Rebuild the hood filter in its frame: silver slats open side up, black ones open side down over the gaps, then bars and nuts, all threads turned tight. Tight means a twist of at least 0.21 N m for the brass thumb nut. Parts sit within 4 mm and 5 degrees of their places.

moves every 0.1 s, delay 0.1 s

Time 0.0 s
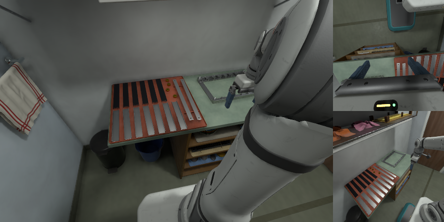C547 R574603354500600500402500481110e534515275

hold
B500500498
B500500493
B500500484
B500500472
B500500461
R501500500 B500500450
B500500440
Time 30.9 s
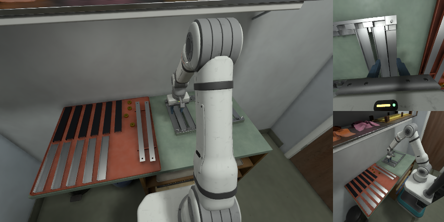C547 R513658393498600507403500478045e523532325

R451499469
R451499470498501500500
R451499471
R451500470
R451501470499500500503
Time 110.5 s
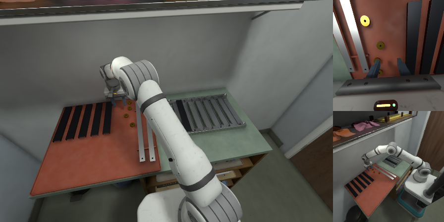C547 R427658408500600500402500482049e479565339

R466505501
R479504501
R487502501
R493501501
R496500500
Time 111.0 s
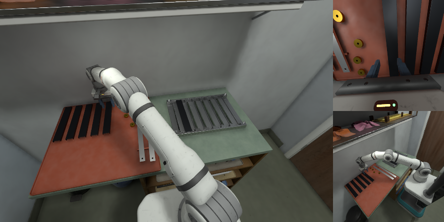C547 R411661408500600500402500481049e470579340

R498500500
R499500500
hold
hold
hold
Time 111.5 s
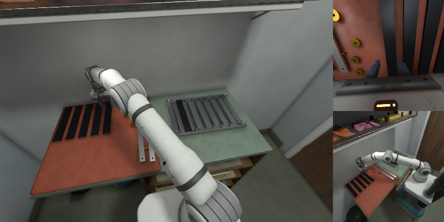C547 R410661408499600500402499481049e470580340

R500503492
R499506484
R499513476
R498520474
R499524482
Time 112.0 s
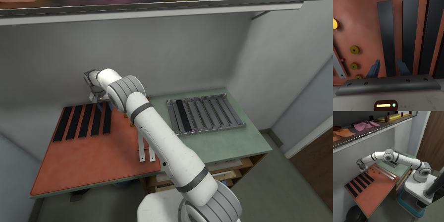C547 R410666400499600500402499481049e469574337

R500521492
R501516499
R500511500
hold
hold
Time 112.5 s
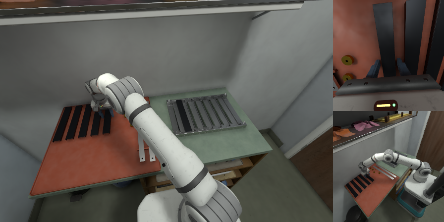C547 R410673398499600500402499481049e468576337

hold
R500500500500500500460
R500500500500500500460
R500500500500500500460
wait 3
R500500500500500500460
R500500500500500500462
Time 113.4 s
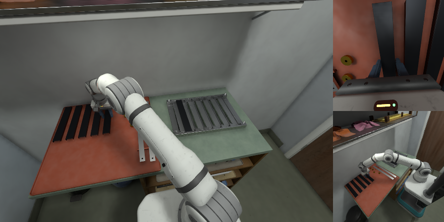C547 R410674398499600500402499481038e468576337

hold
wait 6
R500492499
R502482499
R509469500
R520461501
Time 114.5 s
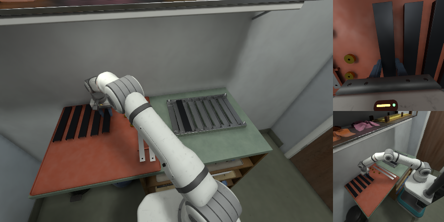C547 R410669398499600500402499481037e469575336

R536464501
R548473501
R556484501
R558490502
R558495502501500500500
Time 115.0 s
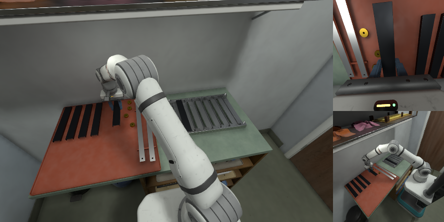C547 R431656399499600500402499481037e481557333

R558498501
R559499501501501499500
R559499502501501499500
R558499502
R558499501
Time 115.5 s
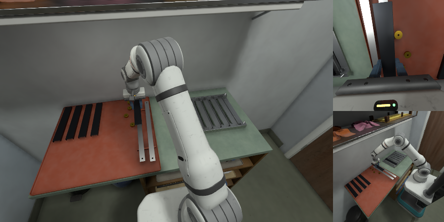C547 R463655400499600502402499482037e499543331

R559499501501501500500
R559499502
R559500501
R558500501
R558500502501501500500
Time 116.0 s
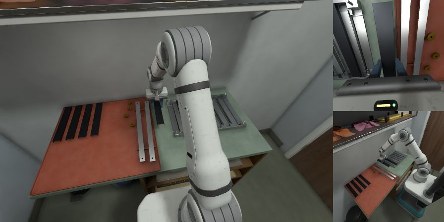C547 R493655401499600503401499483037e514537330

R558499502
R559500501
R559502501501500499500
R557503501
R554504501
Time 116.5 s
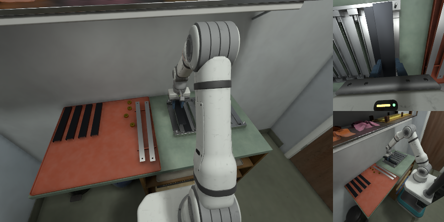C547 R519656402498600505401499484037e525535329

R543504501
R531504501
R518502501
R510501501
R505500500
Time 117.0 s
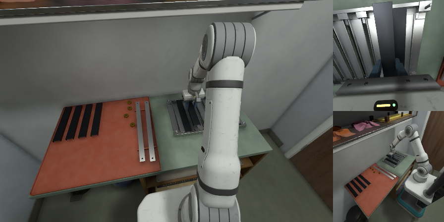C547 R537658402499600505401500484037e534536331

R503500500
hold
hold
hold
R502505501501501500500
R503512501
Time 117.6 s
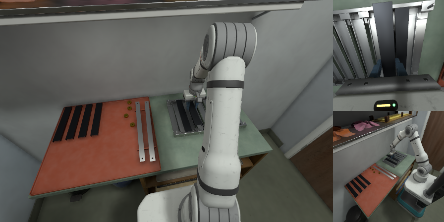C547 R537658402499600505401500484037e535536331

R504520500
R502524499
R501523498
R501518498
R501512498
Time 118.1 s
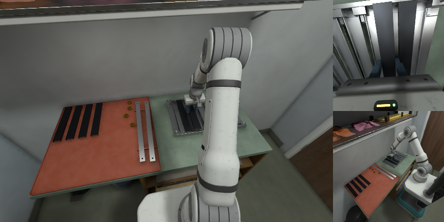C547 R539667402499600506401500485037e536540335

R500508499
hold
R500502500
hold
hold
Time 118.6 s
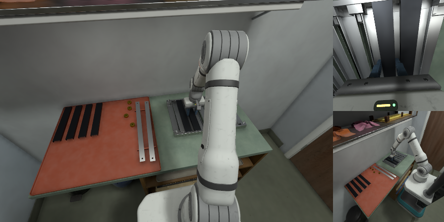C547 R539671402499600505401500485038e536542338

R500500500501500501510
R500500500501500501505
R500500500501500500500
hold
hold
hold
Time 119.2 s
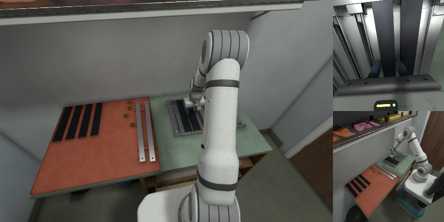C547 R539671402499600506401500485042e536542337

R500496500
R500488500
R493478500
R480470500
R464470500
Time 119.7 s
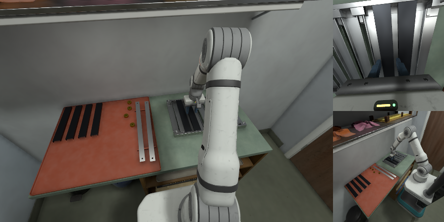C547 R537665402499600507401500485042e535540335

R452478500499500500500
R445487501
R442494501499499500500
R441497501499499500503
R441499500
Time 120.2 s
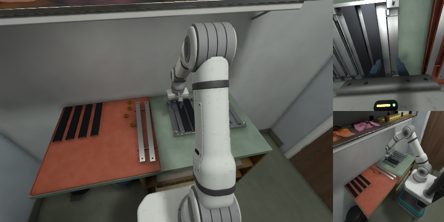C547 R512657402499600505401500484042e524536330

R441500500
R441500500
R441499500499499501500
R441500500
R441500500
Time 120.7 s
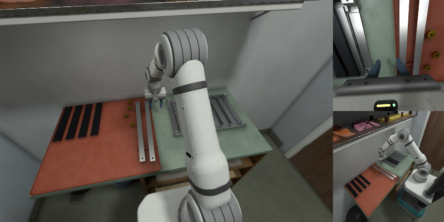C547 R482656402499600504401500483045e510540331

R441500500499500500500
R441500501499500500503
R442500501
R442500500499499500500
R441500500
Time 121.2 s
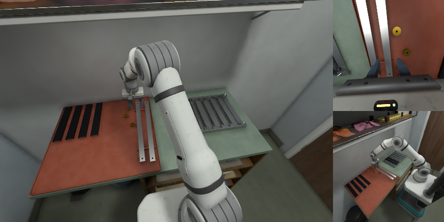C547 R453656402500600502401500483049e495547333

R441500500
R441500501
R442500500499500501500
R441501500
R441502501
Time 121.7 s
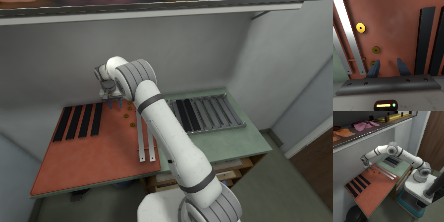C547 R423657403500600501402500482048e479561335

R442503500500499500500
R450504501
R462503501
R475502501500500501500
R485501500
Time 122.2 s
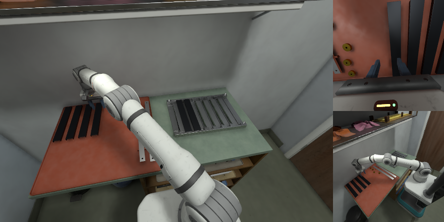C547 R399658403500600500402500481048e465585337

R492501500
R495499500
hold
R499500500
hold
